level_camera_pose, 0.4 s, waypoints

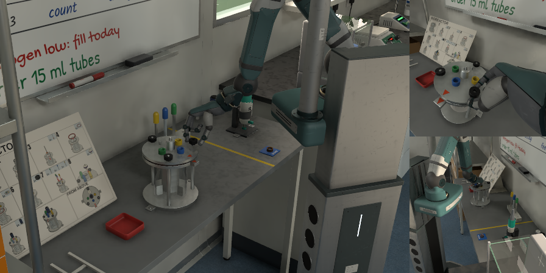R -15 764 1494, -23 88 -42, -90 -2 44, 17, tips 14 25 124, 15 70 126, 7 43 71. Base. Camera 956, 1 45 89, 100 -2 0
R496691624477588458410498544017t500500500i500500500m500500500 B500500500

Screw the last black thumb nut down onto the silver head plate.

R495690624496598479401500516017i500499500m500500503
